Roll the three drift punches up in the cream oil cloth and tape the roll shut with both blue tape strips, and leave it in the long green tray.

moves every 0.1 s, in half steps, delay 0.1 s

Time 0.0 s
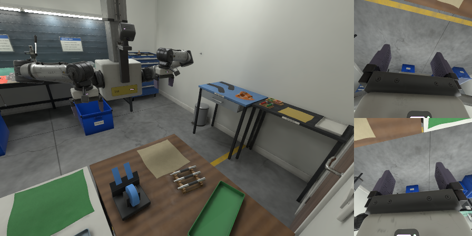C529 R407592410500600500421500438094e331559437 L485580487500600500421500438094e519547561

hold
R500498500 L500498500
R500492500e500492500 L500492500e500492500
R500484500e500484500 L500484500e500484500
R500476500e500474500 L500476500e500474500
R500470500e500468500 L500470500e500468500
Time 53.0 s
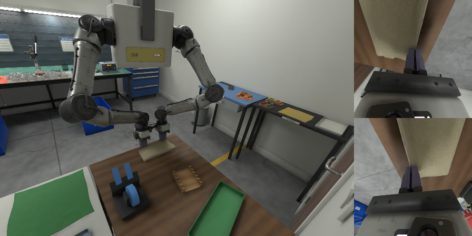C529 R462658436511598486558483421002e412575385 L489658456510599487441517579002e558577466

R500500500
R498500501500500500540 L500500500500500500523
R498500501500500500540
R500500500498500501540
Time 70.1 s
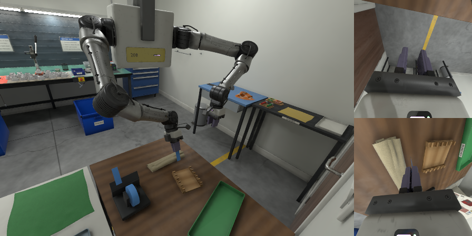C529 R511645417530588464557453432001e444564386 L558614440500600500441500581025e600522494

R478516524
R473522531504502503500
R476524528508502507500
R482528522515502513500
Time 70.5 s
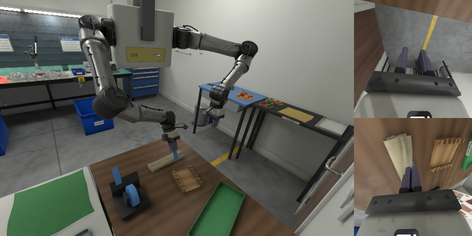C529 R507648422528589465556455431001e442567388 L558614440500600500441500581025e600522494

R486530518521500516500
R491528513526500521500e508496503
R493522508528500524500
R497516504529500523500
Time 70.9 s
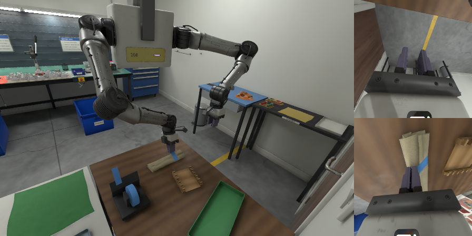C529 R504655425514598482561478424001e443568390 L558614440500600500441500581025e600522494

R499512503528500522500
R499508503528500522500
R499508503527500523500
R500510500519500515500
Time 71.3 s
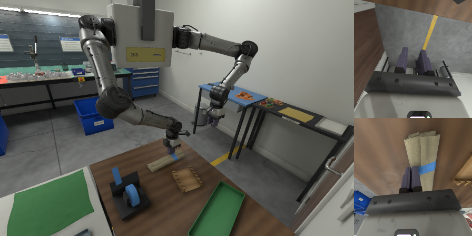C529 R504657426497600503563504422001e444568390 L558614440500600500441500581025e600522494

R500512500511500508500
R498510501506500504500
hold
hold
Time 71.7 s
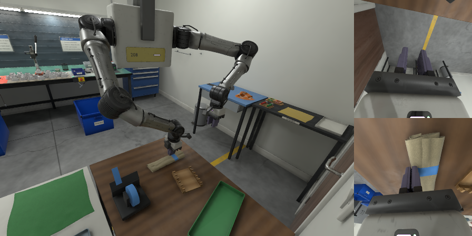C529 R504659426493599509562511423001e445569391 L558614440500600500441500581025e600522494

hold
R497504504500500500535
R494502505
R491502509
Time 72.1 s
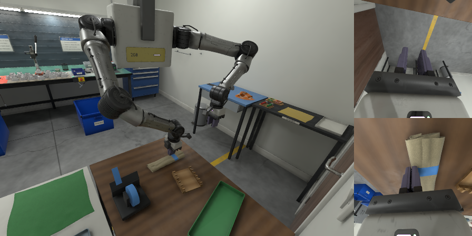C529 R504658426493599509562511423001e445569391 L558614440500600500441500581025e600522494

R490502512
R488502512
R490502512
R495502507
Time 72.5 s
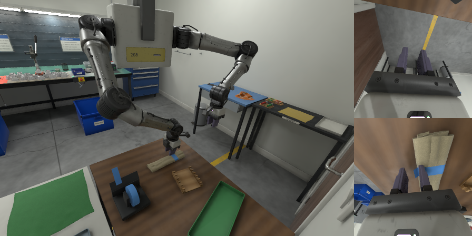C529 R502658428493599509562511423032e444569391 L558614440500600500441500581025e600522494

hold
R496504502
hold
hold
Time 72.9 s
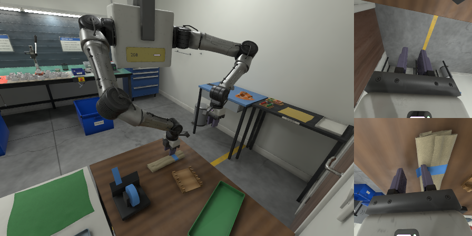C529 R501658429494599509562511423036e444569391 L558614440500600500441500581025e600522494

hold
R501492497497500499519e505490493
R505482493494500496500
R514488484489500492500
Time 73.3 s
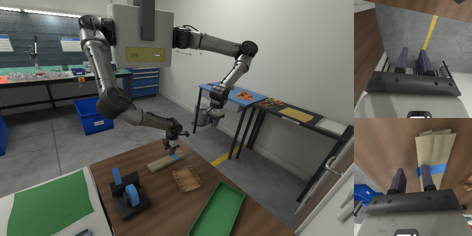C529 R502657429494600507563509423036e444569390 L558614440500600500441500581025e600522494

R518502478486500489500
R514514482
R507518492
R501514497
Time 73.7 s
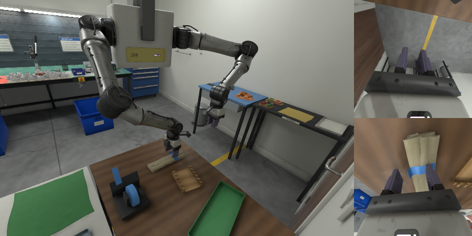C529 R505658425500600500563500422055e445568390 L558614440500600500441500581025e600522494

R499502498
R505486493
R513476485
R515488481
